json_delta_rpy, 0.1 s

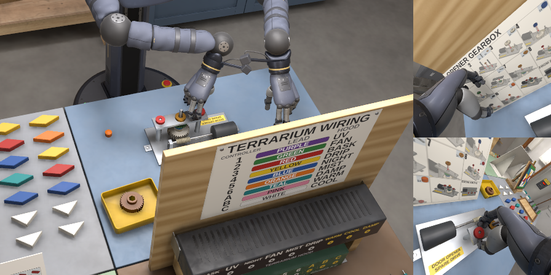R 596 -41 112, 0 0 -100, 56 -83 0, 30, tips 6 24 123, 26 67 125, 6 73 126, -10 41 57, -22 41 52. L 768 102 222, 0 0 -100, -100 7 0, 59, tips 15 -10 124, 24 -83 126, 7 -83 125, -10 -40 66, -21 -39 59. Camera 1675 -742 1571, -52 36 -78, 43 90 13

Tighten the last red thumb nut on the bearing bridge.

{"right": {"position": {"x": -0.1, "y": 1.0, "z": 0.1}, "grip": 0.43, "thumb": {"thumb_x": 1.3, "thumb_y": 0.9, "thumb_z": 0.2}, "index": {"index_x": -1.0, "index_y": -0.7, "index_z": 0.0}, "middle": {"middle_x": 0.1, "middle_y": -1.4, "middle_z": 0.1}, "ring": {"ring_x": 0.0, "ring_y": 0.8, "ring_z": 1.7}, "little": {"little_x": 0.4, "little_y": -0.5, "little_z": 1.2}}, "left": {"position": {"x": 0.2, "y": 0.7, "z": 0.0}}}
